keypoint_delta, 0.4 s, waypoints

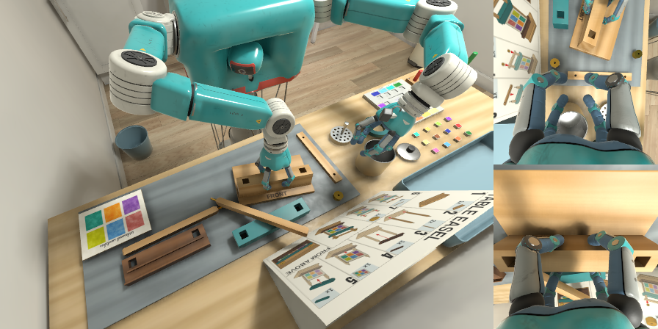R 67 588 340, 4 98 -18, 83 -13 -54, 50, tips 0 -32 122, 32 0 122, 0 32 122, -31 0 123. L 293 483 375, -49 86 -15, -85 -43 31, 39, tips 0 26 123, 26 0 123, 0 -26 123, -26 0 123. Base. Camera 646, -2 83 55, 100 2 0

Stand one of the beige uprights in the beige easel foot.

R501498517513499492488503508t500527488i465500482m500464482r536500481 L500500500504502499496498502t500500500i500500500m500500500r500500500 B500500500
